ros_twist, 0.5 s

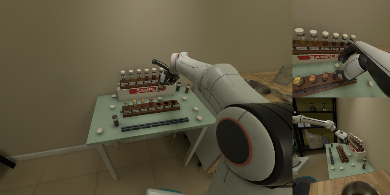R 696 156 185, 8 31 -95, 98 -20 2, 40, tips 22 36 177, 33 97 178, 9 98 178, -14 57 94, -31 55 85. Base. Head 7 38. Camera 27 168 614, 78 10 -62, 13 -99 0

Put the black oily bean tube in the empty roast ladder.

twist: {linear: {x: 0.153, y: -0.166, z: 0.008}, angular: {x: -0.25, y: -0.13, z: 0.02}}
gripper: {position: 0.040}
thumb: {thumb_x: 0.000, thumb_y: 0.000, thumb_z: 0.000}
index: {index_x: 0.000, index_y: 0.000, index_z: 0.000}
middle: {middle_x: 0.000, middle_y: 0.000, middle_z: 0.000}
ring: {ring_x: 0.000, ring_y: 0.000, ring_z: 0.000}
little: {little_x: 0.000, little_y: 0.000, little_z: 0.000}
cmd_vel: {linear: {x: 0.000, y: 0.000}, angular: {z: 0.000}}
head: {pan: 0.00, tilt: 0.00}
